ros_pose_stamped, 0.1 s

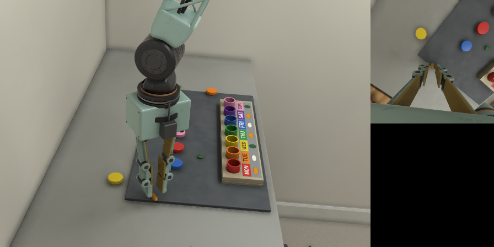R 620 247 58, 0 0 -100, -41 -91 0, 25. Base. Camera 103 904 766, 47 -70 -54, -80 -59 7
pose: {position: {x: 0.6200, y: 0.2466, z: 0.0581}, orientation: {x: -0.978, y: 0.210, z: -0.001, w: 0.001}}
gripper: {position: 0.0249}
base: {forward: 0.0000, left: 0.0000, turn_left: 0.000}

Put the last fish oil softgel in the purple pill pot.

pose: {position: {x: 0.6202, y: 0.2468, z: 0.0561}, orientation: {x: -0.978, y: 0.211, z: -0.001, w: 0.002}}
base: {forward: 0.0000, left: -0.0001, turn_left: 0.000}
